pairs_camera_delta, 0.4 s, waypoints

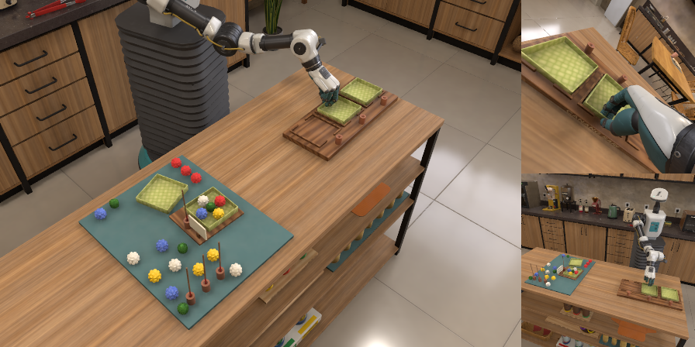R 235 -257 1749, 0 71 70, 81 41 -42, 0, tips 15 39 125, 24 54 125, 7 53 125, -10 43 56, -22 42 51. Base. Camera 1095, 0 -71 -71

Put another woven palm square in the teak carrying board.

position x=+0 y=+0 z=+1 rotation rx=+0.1 ry=+0.0 rz=+0.0 grip=+19 thumb thumb_x=+0 thumb_y=-11 thumb_z=-1 index index_x=+0 index_y=+13 index_z=+0 middle middle_x=+0 middle_y=+13 middle_z=+0 ring ring_x=+0 ring_y=-2 ring_z=+4 little little_x=+1 little_y=-2 little_z=+3 | base forward=+0 left=+0 turn_left=+0.0
